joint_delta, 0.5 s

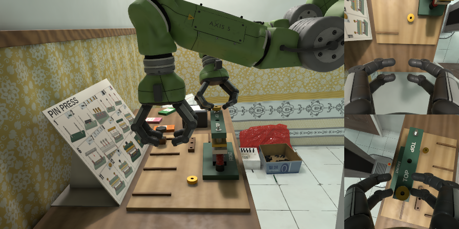R joints -3 -52 93 50 69 -117 29, 365 -58 166, -11 48 -87, 97 26 3, 37, tips 18 -27 131, 18 27 131, -18 26 130, -18 -26 130. L joints 8 -14 62 62 57 -144 49, 485 255 196, 0 0 -100, -100 0 0, 24, tips 19 20 130, 18 -20 131, -18 -20 131, -18 20 131. Torso joints 814. Base. Camera 393 753 420, 14 -94 -31, -99 -12 -9

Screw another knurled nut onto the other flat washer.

R523519531483494445522501t500500500i500500500m500501501r500500500 L484486496503470536561494t500498499i500502499m500503499r500497499 B500500500
